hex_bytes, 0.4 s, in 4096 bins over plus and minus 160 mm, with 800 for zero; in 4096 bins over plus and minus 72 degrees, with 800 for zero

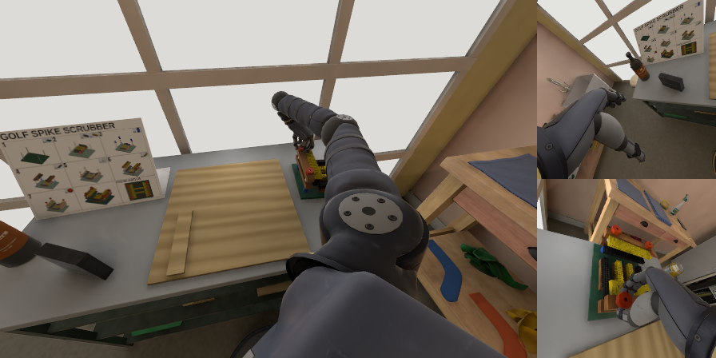R 149 471 677, 0 100 0, 91 0 -41, 24, tips 14 26 124, 24 66 125, 6 65 125, -10 43 56, -22 42 51. L -463 143 -107, 0 100 0, 79 0 -61, 96, tips 15 12 123, 21 -106 124, 4 -106 125, -13 -107 122, -28 -104 102. Base. Head -52 44. Camera 604, 0 70 71, 100 0 0

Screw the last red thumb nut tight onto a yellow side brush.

80984D7D58007FF800E457EF78D82480C840816806832816800800800800800800800800800800800800000800800800800800800800800800800800800800800800800800800800800
